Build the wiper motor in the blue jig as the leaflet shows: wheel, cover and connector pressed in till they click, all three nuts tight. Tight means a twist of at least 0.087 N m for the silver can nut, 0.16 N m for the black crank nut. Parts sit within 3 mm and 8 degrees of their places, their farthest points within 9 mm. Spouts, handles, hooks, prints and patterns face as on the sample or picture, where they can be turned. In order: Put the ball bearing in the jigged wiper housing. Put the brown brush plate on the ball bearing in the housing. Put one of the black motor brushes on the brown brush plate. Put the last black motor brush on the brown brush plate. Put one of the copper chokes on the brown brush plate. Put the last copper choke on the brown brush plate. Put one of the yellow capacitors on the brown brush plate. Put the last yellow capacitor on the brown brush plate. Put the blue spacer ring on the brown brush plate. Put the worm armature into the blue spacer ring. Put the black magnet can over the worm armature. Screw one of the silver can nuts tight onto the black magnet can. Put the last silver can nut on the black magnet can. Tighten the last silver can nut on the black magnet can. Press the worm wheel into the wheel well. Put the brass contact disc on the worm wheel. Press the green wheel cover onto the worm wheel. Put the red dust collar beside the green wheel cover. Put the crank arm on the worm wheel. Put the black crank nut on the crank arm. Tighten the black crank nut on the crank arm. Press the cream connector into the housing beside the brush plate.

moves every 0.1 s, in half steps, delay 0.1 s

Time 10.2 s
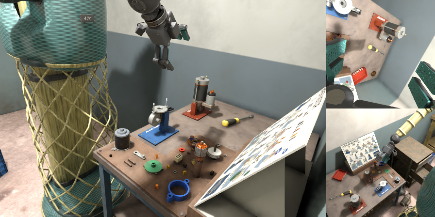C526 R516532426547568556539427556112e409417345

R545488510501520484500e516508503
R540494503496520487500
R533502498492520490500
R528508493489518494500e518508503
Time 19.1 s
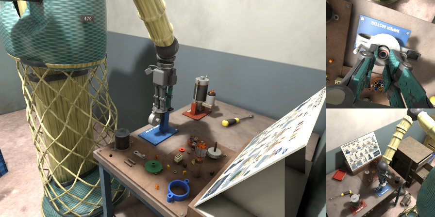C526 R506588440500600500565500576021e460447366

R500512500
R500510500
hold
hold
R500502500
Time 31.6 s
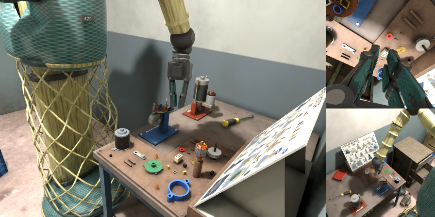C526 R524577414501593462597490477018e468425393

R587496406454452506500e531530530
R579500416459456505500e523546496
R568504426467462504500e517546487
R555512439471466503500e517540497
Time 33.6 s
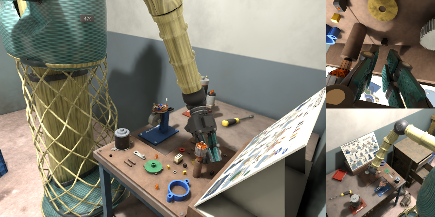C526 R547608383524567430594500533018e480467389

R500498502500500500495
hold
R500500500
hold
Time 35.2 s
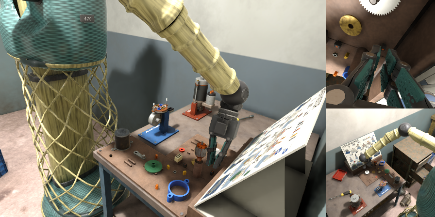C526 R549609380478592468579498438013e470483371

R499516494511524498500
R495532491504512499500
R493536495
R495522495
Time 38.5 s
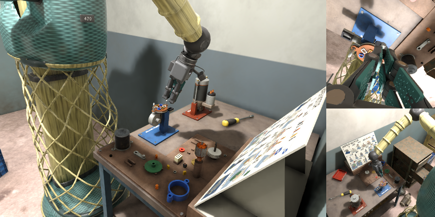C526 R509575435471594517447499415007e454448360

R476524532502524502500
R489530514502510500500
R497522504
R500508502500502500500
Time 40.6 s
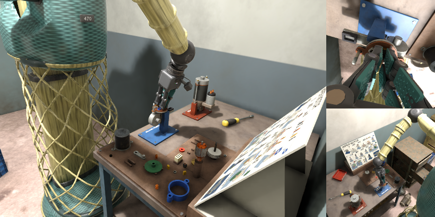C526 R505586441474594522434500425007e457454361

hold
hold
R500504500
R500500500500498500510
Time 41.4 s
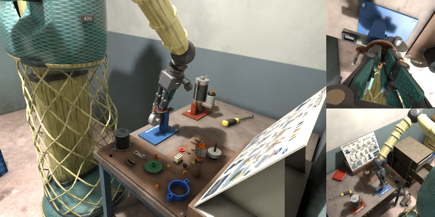C526 R505586441474594522435500424011e457454361

R500482500
R503468494498502498500
R511470471490502490500
R522486443481504480533
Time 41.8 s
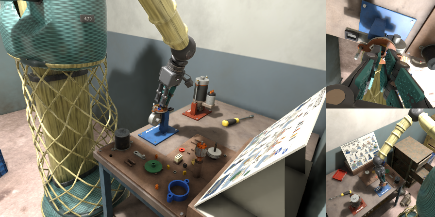C526 R506582438477595520434499425011e456448361

R535516415473506471500
R544542398465506466500
R545554392462506463500
R545554392462506461500
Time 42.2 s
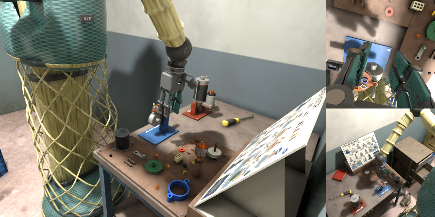C526 R514589417500600497431498428044e458436370

R542550400466506464500
R536546407467506468500
R535546413469506468500
R534552421473506471500
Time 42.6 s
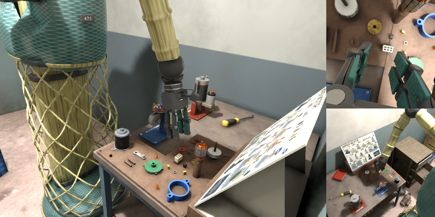C526 R522599397523594474427499432044e466437381

R528558434478504476500
R517552460484502485500
R506540487
R500520500496500497500
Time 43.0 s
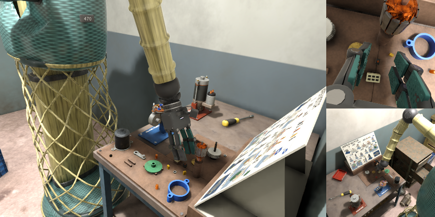C526 R526609388532587463426499433044e468450375

hold
hold
hold
R500500500500500500470
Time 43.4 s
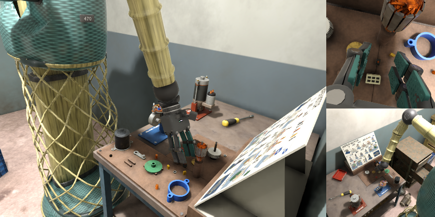C526 R526610388533587463426499433044e468451375

hold
hold
hold
hold
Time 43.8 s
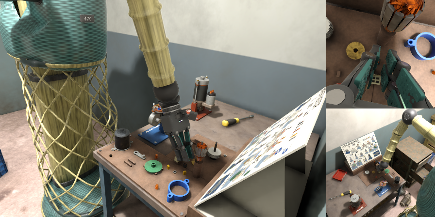C526 R526610387533587463426499433014e468451374

R502502500505500505500
R502502500510498510500
R505506497516496515500
R505510495517496517500
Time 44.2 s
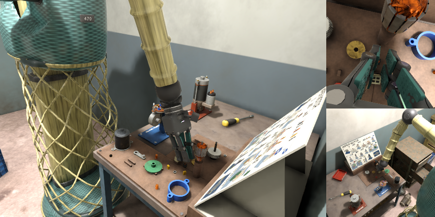C526 R526611387528591469427499432014e468450375

R509516493514498511500
R509524493e509516506
R505524493e509518506
R503514496e506512503
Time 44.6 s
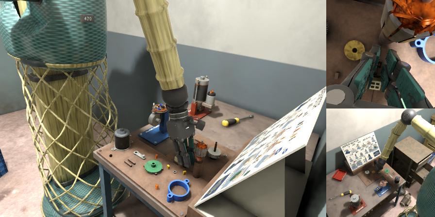C526 R528615386524594475427500431014e470451377

Re500506498
hold
R500500500
R500500500500500500486
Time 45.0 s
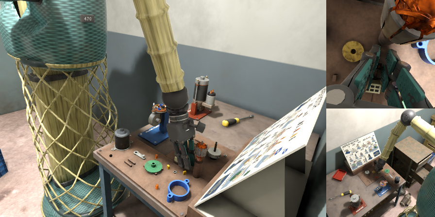C526 R528616385524594475427500431014e470452377

hold
hold
hold
hold
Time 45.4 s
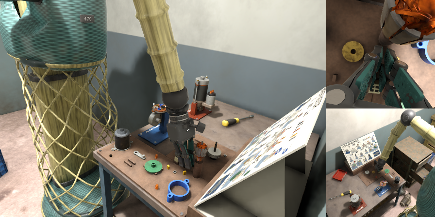C526 R528616385524594475427500431007e470452377

hold
R497486504
R492470509
R490450508
R490434510
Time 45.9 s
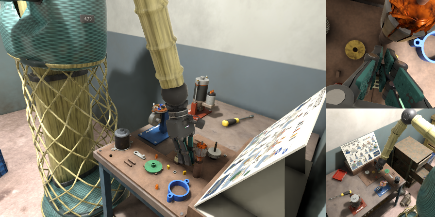C526 R527610387524594475427500431007e468447377

R488428520500498502500
R482430535e487430526
R471436562500498502500e491436531
R461442587500496500500e492444533
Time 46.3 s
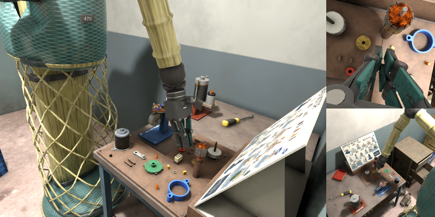C526 R522594397524594475429500430007e465432382

R454446600500494500500
R454448604
R453448606500496502500e498452544
R453448606500494502500e499452551
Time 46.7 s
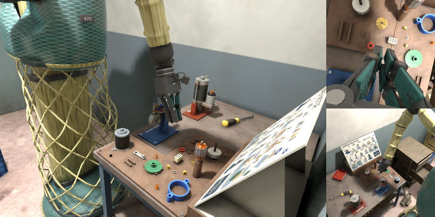C526 R513584416525594476431499428007e464422390

R453448606500494500500e499454553
R454454604502494500500e501460553
R458478592e509492530
R466506577502496502500e520536491
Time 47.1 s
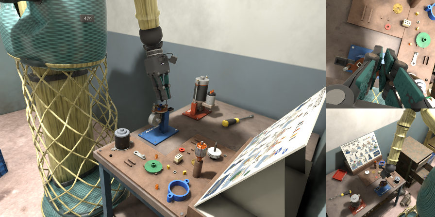C526 R502575440526594477434499425007e465414400

R482526546e522552477
R496530513
R500520502
hold
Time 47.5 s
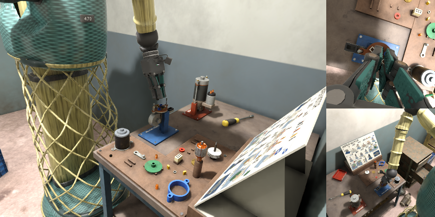C526 R501580444525594478435499424007e468423397

R500500502
hold
hold
R502508500
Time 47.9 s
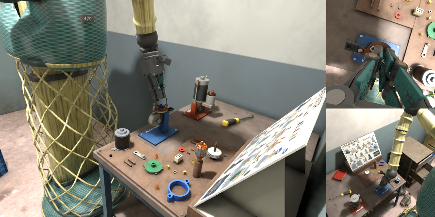C526 R501580444525594478435499424007e469423397

R502518500
R500524500e510532488
R500524500e508540475
R500518500500500498500e505538470
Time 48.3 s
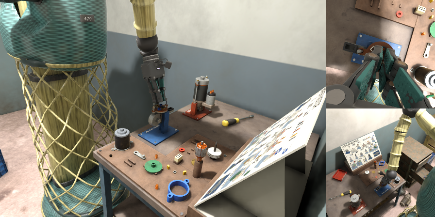C526 R501584444525594477435499424007e470429394

R498512500e501532472
R500508500e501522484
R500506502e503512496
R500504500e502504500
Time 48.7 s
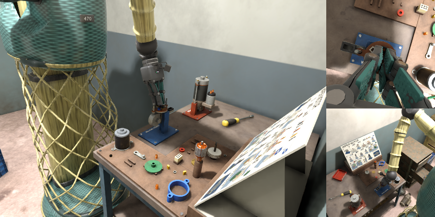C526 R501586444526594477435500424007e471433390

R500502500e500504500
Re500504500
hold
hold
hold
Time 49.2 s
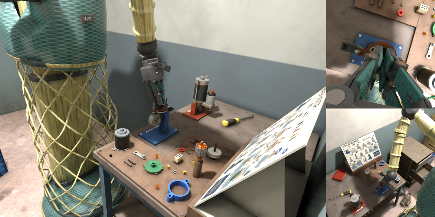C526 R501586444526594477435500424007e471433390

R500500502500500500510
R500500502500500500504
hold
hold
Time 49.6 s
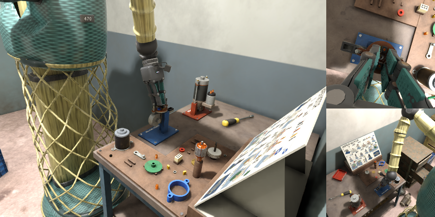C526 R501586444526594477435500424011e471433390

R500496500
R500484500
R499468496
R498446479503502505500
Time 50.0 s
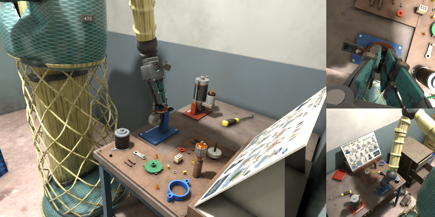C526 R501583444526594477435500424011e469430390

R498436455507504509508
R496464418512508514500
R495506391517510517500
R495532379521510520500
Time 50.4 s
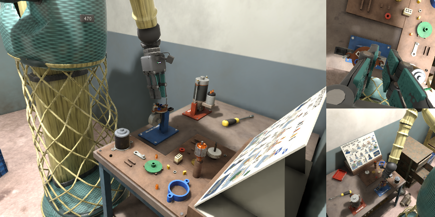C526 R500576428516597484431500428019e455422377

R494542381521510520500
R493554397517508517500
R496566416512506514500
R498580441508504510500
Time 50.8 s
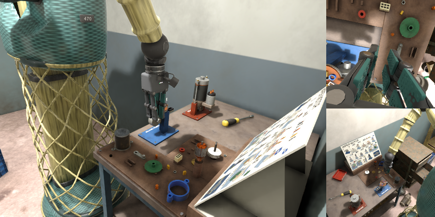C526 R499590404502600498426500433019e445434358

R500588464505504507500
R499588484
R499580496
R500562500
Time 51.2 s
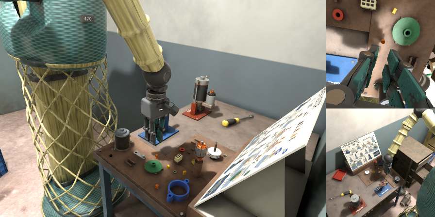C526 R498606401499600500425499434019e449449354

R500542502
R500520502
hold
R500498500
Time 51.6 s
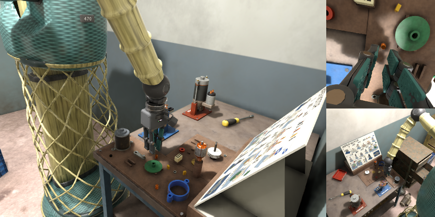C526 R498612401500600499425499434019e451454355

hold
R500502500
R500514500
R500526502
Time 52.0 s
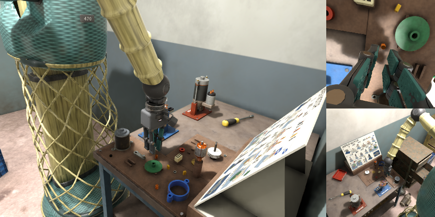C526 R498613401500600499425499434019e452454355

R500524502
R500516502
R500506500
hold
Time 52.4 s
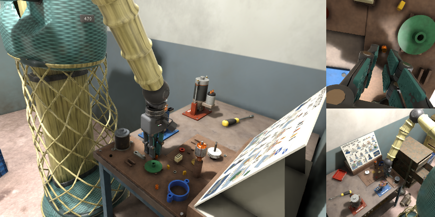C526 R498617401500600499425499433019e453458355

hold
R500500500500500500488
hold
hold
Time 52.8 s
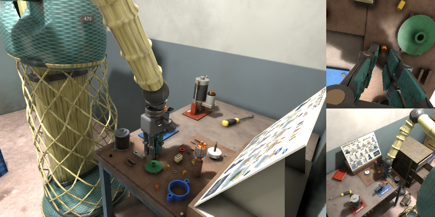C526 R498617401500600499425499433008e453458355

hold
hold
R500500500500500500497
hold
hold
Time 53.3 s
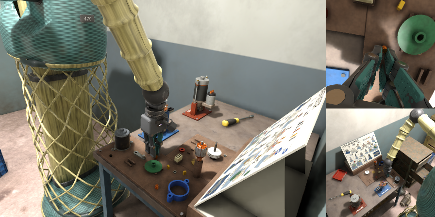C526 R498617401500600499425499433008e453458355

R500484502
R502466502
R502436502e480446499
R499414506502496500500e472430499
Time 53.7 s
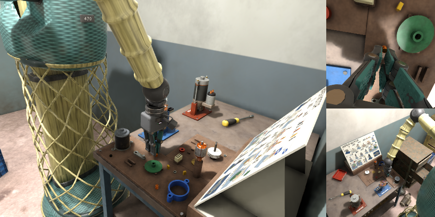C526 R498612401500600499425499434008e451452355

R499400520500488500500e469420503
R497402538500480500500e476428510
R497418552500472500500
R498436560500466502500
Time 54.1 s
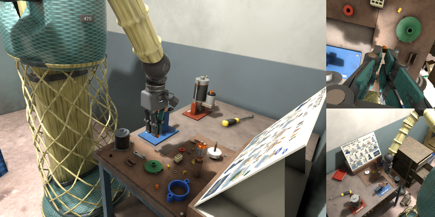C526 R498590408501600500435500424008e446436357

R498452569500462502500
R497460575500458502500
R495462584500452500500
R496462591500450500500
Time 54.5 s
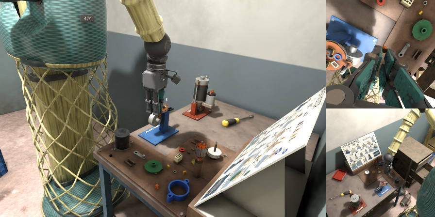C526 R497580424500600499462499408008e449430364

R496476583502454500500
R497492566502462500500
R497514538502478500500
R499526516500490500500
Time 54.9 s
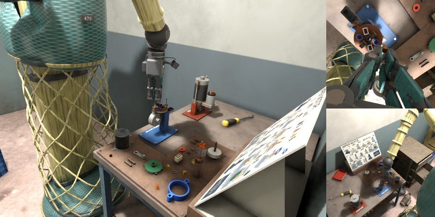C526 R497577437500600499488499401008e455429371

R501520504
hold
hold
hold
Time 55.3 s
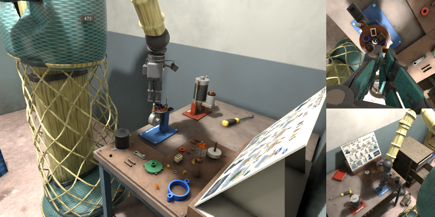C526 R497580438500600499490499401008e457431372

R500512500
R500522500
R500526502
R500522500
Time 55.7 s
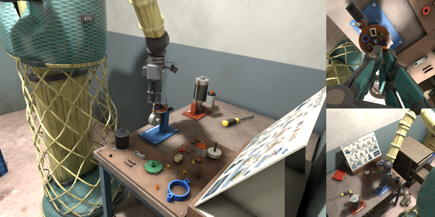C526 R497583438500600499490499401008e459434372

R498516500
R500510500
R500508500
R500508500
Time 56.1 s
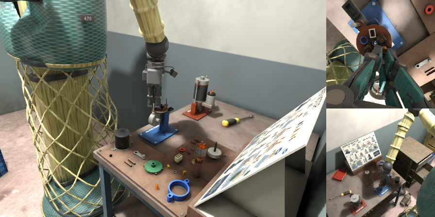C526 R497586438500600499490499401008e460436372

R500508502
hold
hold
R500502500500500502500
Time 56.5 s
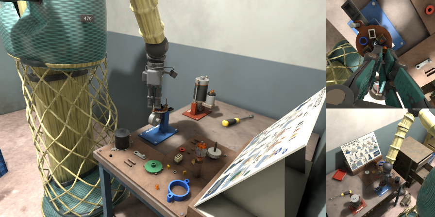C526 R497587439501600499490499401008e460436372

R500500500500500502505
hold
hold
hold
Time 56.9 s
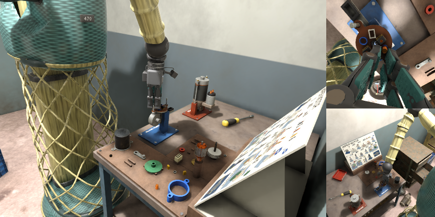C526 R497587438500600499490499401013e460436372

R500496502
R500482502
R498464498
R501440482500492500500
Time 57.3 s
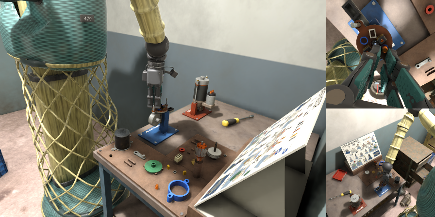C526 R497585439500600499490499401013e458433372

R502426466500482500506
R503446446500472500500
R505480434502464500500
R508508420502458502500
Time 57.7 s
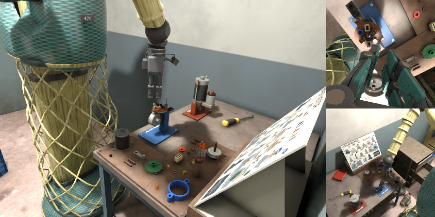C526 R497573430500600499506499400019e446428363

R510522410500452502500
R510532394498444500500
R509540380500436500500
R510542370500432500500
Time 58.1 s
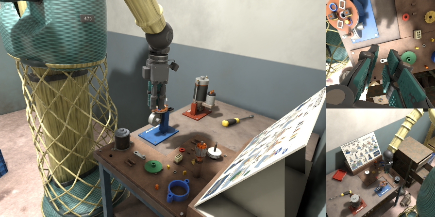C526 R499578409500600500543500409019e436436349

R510542370500430500500
R512540372498430500500
R509540376498434500500
R509536390500440500500
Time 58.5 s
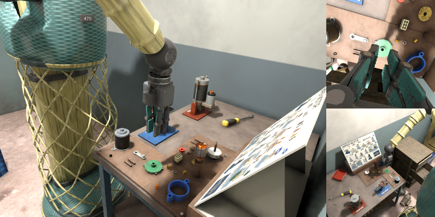C526 R501587381499600500581501442019e424448338

R508532406500448500500
R508538420498456498500
R508548430498462498500
R506566442498468500500
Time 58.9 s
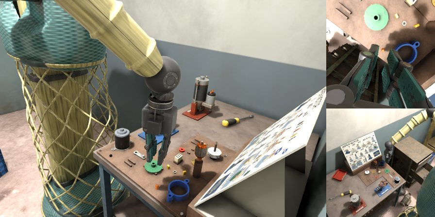C526 R502595361500600500597501475019e418458332

R505578458498476500500
R504570478498486500500
R501548492
R502522500
